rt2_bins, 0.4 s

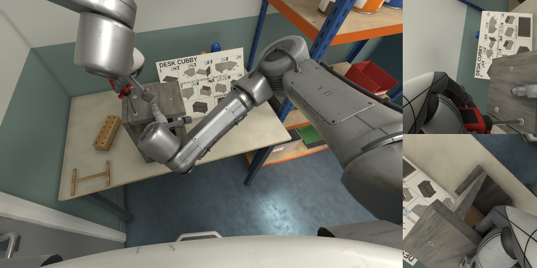R 564 113 1091, 96 27 0, 0 0 -100, 11, tips 16 35 134, 26 62 137, 5 62 135, -12 63 132. L 542 167 1231, 22 52 -82, -92 40 1, 35, tips 14 -24 134, 25 -75 135, 6 -75 135, -11 -75 131. Base. Head -5 56. Camera 127 -6 1574, 56 -5 -83, -9 -100 0

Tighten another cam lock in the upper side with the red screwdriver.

0 128 128 128 128 128 128 255 128 128 128 128 128 128 128 128 128 128 128 129 128 127 124 128 128 128 207 125 128 129 128 128 128 128 128 128 128 127 128 128 128 128 128 128
